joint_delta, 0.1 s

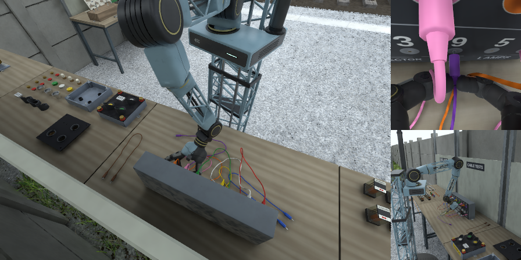R joints -16 75 16 123 30 -62 66, 573 226 50, 64 -2 -77, 18 -97 18, 0, tips 0 -14 157, 30 114 166, 0 9 158, -30 114 166. Torso joints 822. Camera 781 546 855, -43 -45 -78, -70 71 -3

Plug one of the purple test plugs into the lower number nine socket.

R501500499490501507496500t500516490i500492505m500475482r500492505
